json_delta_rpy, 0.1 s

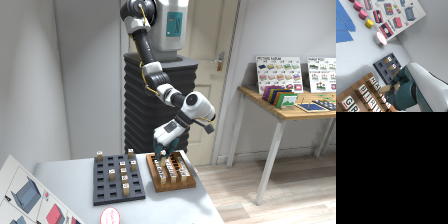R 461 -299 84, -18 -4 -98, -2 -100 4, 5, tips 16 33 124, 16 61 125, 7 45 63, -10 43 56, -22 42 51. Base. Camera 1031 -716 578, -73 55 -41, 57 82 7

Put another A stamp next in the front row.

{"arm": {"position": {"x": 4.8, "y": 19.4, "z": 0.2}, "rotation": {"roll": 0.2, "pitch": 0.0, "yaw": -4.5}, "grip": 0.00}}
